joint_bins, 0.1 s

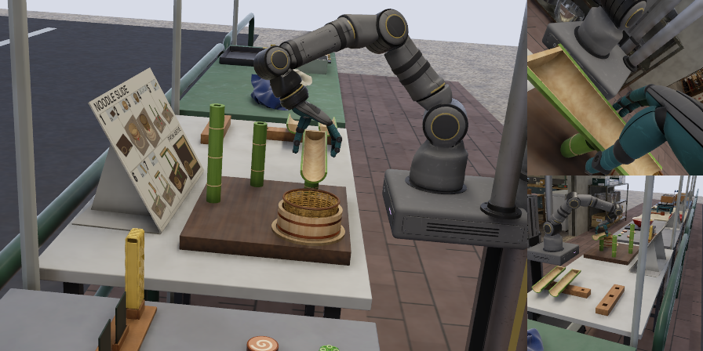R joints 9 34 46 84 -3 103 -142, 367 165 155, -1 -1 -100, -100 -1 1, 71, tips 11 -2 105, 18 81 105, 3 81 106. Torso joints 501. Base. Camera 393 1635 582, 5 -95 -32, -99 -8 6

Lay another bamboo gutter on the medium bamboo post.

128 127 129 121 131 136 131 230 128 128 128 128 128 128 128 128 128 128 128 128 128
